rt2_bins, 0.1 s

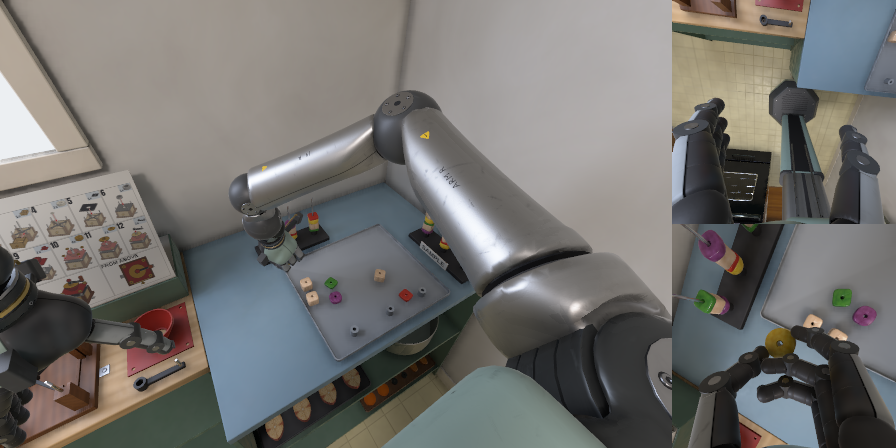R 633 -195 139, 29 -22 -93, -87 -47 -17, 0, tips 0 -26 145, 23 17 148, 0 -15 123, -23 -20 110. L 389 133 365, 0 0 -100, 0 -100 0, 126, tips 0 76 145, 23 -74 147, 0 -74 147, -23 -74 147. Base. Head -32 42. Camera 127 -44 728, 63 -39 -67, -53 -85 0

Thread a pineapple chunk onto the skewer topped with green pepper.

0 142 129 135 128 129 143 255 128 128 128 128 128 128 128 128 128 128 128 128 128 128 128 128 128 128 0 128 128 128 128 128 128 128 128 128 128 128 128 128 128 128 128 128
